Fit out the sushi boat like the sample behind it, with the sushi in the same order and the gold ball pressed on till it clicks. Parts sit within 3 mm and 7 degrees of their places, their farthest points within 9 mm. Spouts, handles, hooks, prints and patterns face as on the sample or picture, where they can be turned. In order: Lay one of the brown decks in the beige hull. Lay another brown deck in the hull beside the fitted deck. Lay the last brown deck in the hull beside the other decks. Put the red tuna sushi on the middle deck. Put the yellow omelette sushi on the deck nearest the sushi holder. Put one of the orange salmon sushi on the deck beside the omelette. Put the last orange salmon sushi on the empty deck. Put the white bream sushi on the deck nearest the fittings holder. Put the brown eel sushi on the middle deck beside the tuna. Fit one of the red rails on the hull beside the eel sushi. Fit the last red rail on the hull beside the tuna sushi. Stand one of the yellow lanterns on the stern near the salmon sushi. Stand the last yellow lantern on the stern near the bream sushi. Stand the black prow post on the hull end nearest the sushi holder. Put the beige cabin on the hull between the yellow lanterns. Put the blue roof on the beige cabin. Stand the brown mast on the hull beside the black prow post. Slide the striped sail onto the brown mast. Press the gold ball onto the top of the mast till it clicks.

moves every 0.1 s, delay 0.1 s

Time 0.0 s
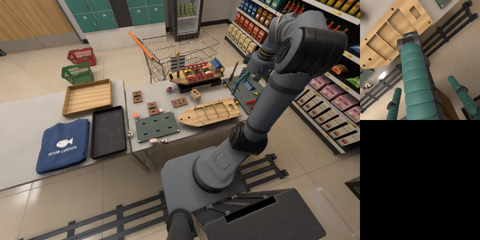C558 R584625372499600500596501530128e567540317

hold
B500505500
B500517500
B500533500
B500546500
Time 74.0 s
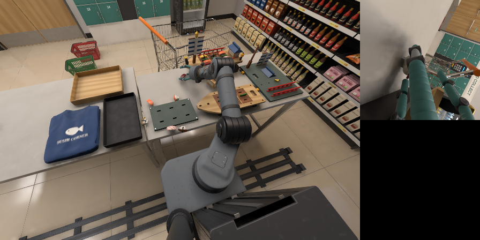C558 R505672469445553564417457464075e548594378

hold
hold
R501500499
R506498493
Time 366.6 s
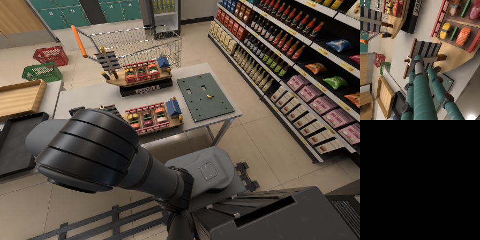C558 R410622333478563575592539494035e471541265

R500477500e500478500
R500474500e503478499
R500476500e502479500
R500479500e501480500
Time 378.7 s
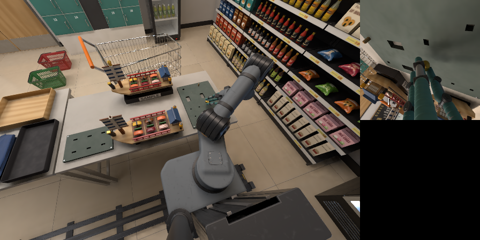C558 R551687409447575539562566459027e575580362

R474474483504490490500
R468469479504488488500
R466467478504487487500
R466467477504486488500
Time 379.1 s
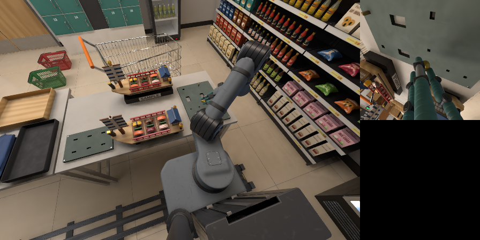C558 R540675401454581537578557473027e558562355

R467467477503486488500
R467468478503486488500
R466468478504486487500
R465469478504486487500
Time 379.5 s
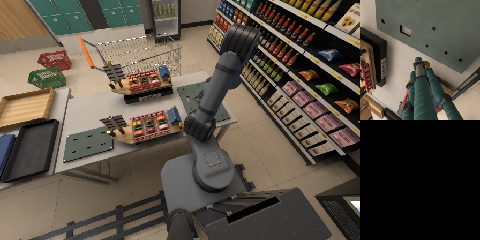C558 R523659390465587534592539496027e536547341

R464471478504486488500e447479456
R463473479504486488500e446486454
R461476479504487487500e448490453
R459479480504487487500e452493452
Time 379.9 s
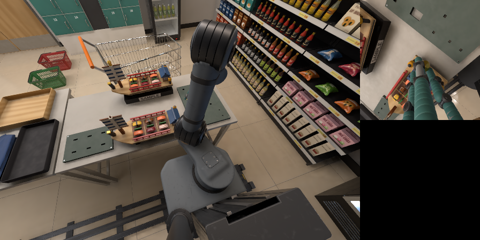C558 R509649381474590534596522515027e513539320

R458481481504486487500e458496453
R458482481504487487500e465497455
R456485482505487487500e472498459
R453488482505487487500
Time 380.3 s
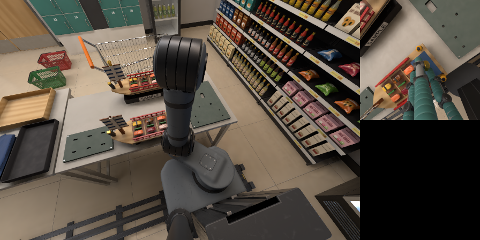C558 R487641372486592536592499538027e497538300

R452490482504487488500
R451491483504487488500
R451493483505487488500
R451493482505487488500
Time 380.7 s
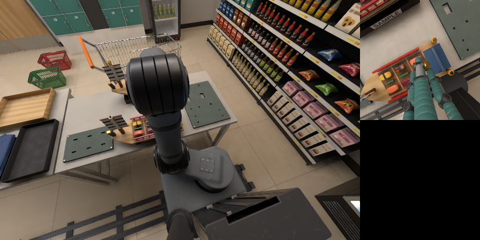C558 R469638365495592540583481553027e488538289

R451492482505487487500
R451492482505487487500
R451493483505487488500
R452493483505487488500
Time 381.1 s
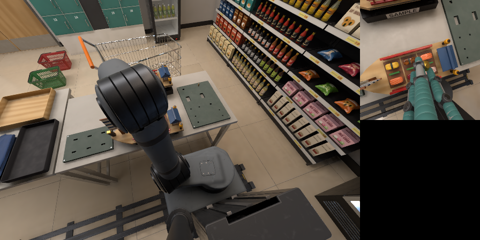C558 R447634357505588547565462566027e478540284

R452493483505487488500
R451493482505487488500
R451493482505486487500
R451493483505486487500
